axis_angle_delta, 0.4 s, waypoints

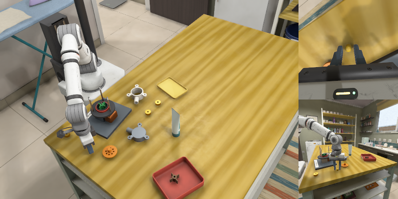R 504 -382 21, 0 0 -100, -92 40 0, 27. Camera 1236 -738 1025, -49 52 -70, 77 63 -7

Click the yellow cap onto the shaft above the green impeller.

position: 0.0 0.0 -0.6; gripper: 0.0
